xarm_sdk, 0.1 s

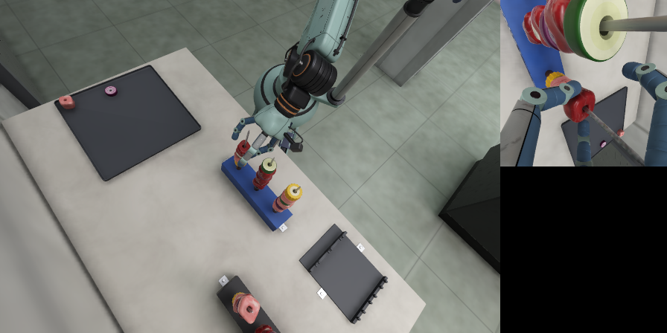R 461 -63 190, 48 -29 -83, 25 -86 45, 71, tips 0 -12 146, 50 29 147, -52 30 147. Base. Camera 773 -45 743, -44 0 -90, -32 93 16
arm.set_servo_cartesian([461.3, -63.2, 189.6, 151.4, -19.8, 26.8])
arm.set_gripper_position(423)
arm.move_thumb(0.0, -12.0, 146.3)
arm.move_index(50.0, 28.9, 146.8)
arm.move_middle(-52.2, 30.3, 146.6)
base.move(0.0, 0.0, 0.0)

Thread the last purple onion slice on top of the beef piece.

arm.set_servo_cartesian([428.6, -44.3, 198.1, 151.4, -19.9, 26.9])
arm.move_thumb(0.0, -12.3, 145.7)
arm.move_index(50.2, 29.1, 146.8)
arm.move_middle(-52.7, 30.9, 146.8)
base.move(0.1, 0.2, 0.0)
